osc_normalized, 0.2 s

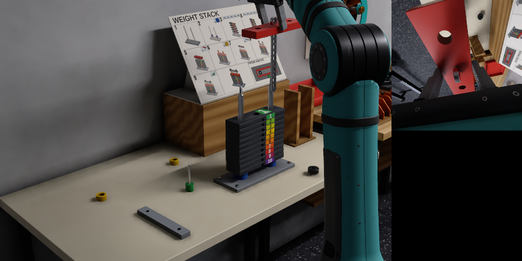R 618 -334 457, 2 -37 -93, 100 4 0, 56. Camera -451 761 719, 74 -57 -35, -61 -79 -3

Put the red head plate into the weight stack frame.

[0.087, 0.118, -0.183, 0.021, -0.003, 0.012, 0.17]
